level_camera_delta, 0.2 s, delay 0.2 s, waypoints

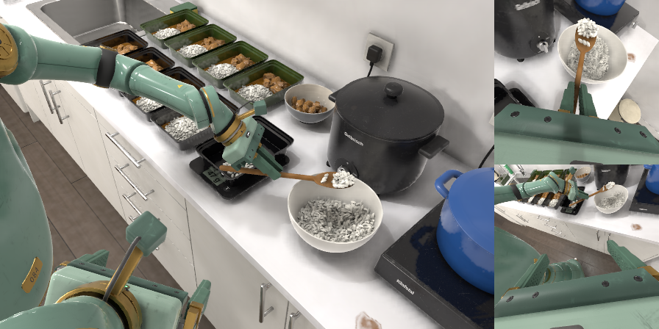R -103 429 266, 10 67 74, 96 13 -24, 110. L 66 683 686, 71 68 -19, -27 1 -96, 10. Camera 814, 0 70 72, 100 -1 0

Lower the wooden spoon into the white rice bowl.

R500500500 L500500500501500501490
